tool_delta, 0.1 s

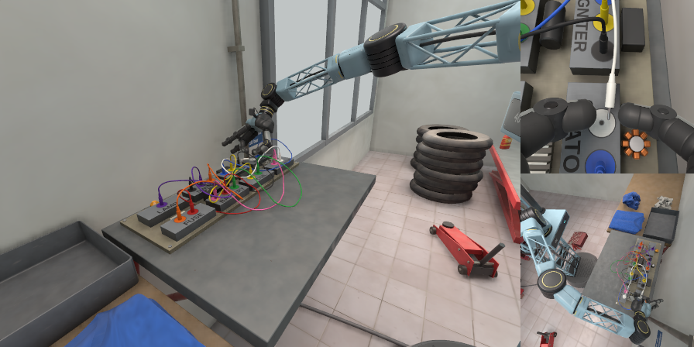R -59 312 957, -40 74 -54, -80 0 60, 18, tips 0 -22 158, 30 123 159, 0 20 160, -30 116 164. Base. Camera 378, -2 39 92, 100 5 0

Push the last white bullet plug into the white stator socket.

R505501502499488501501t500500500i500502499m500500500r500505496
